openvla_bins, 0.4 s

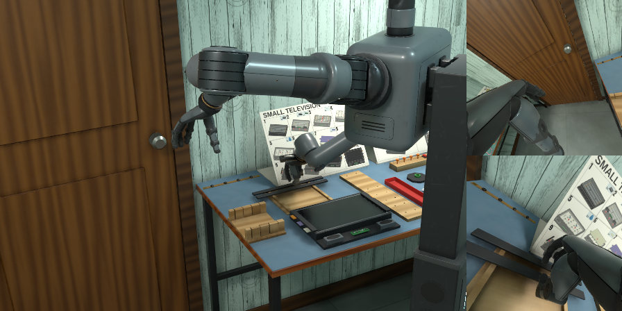R 225 103 2115, 4 91 41, -21 -39 90, 9, tips 17 28 108, 25 64 109, 6 44 75, -13 40 67. L -94 -30 1577, 5 92 38, 81 19 -56, 96, tips 17 13 122, 29 -106 123, 6 -107 125, -18 -107 121. Base. Camera 968, -5 -92 -39

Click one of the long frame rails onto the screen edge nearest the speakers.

129 144 128 124 130 125 24 128 128 128 128 128 128 128 128 128 128 128 128 128 128 128 128 128 128 255 128 128 128 128 128 128 128 128 128 128 128 128 128 128 128
